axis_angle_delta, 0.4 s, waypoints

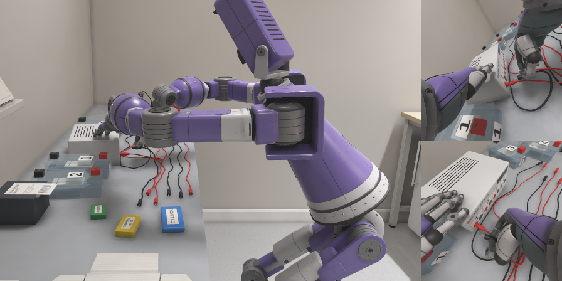R 574 -197 57, 17 58 -80, 45 -77 -46, 1, tips 18 35 106, 18 56 108, 6 45 63, -10 43 56. L 642 -127 72, 8 -11 -99, -61 78 -14, 30, tips 56 -104 75, 27 -143 97, 5 -154 100, -17 -145 98. Base. Camera 174 1250 518, 9 -96 -27, -99 -10 4

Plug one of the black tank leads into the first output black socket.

right position: 2.5 -3.3 -2.5; rotation: 0.11 0.30 -0.95 11.3; gripper: 0.1; thumb: 0.1 0.6 -0.2; index: 0.1 -0.5 -0.3; middle: 0.0 0.0 0.0; ring: 0.0 0.0 0.0
left position: 0.0 0.1 -3.4; rotation: -0.15 -0.99 -0.06 0.2; gripper: 2.0; index: 0.0 0.0 0.0; middle: 0.0 0.2 0.3; ring: 0.0 0.0 0.0
base: 0.0 0.0 0.0
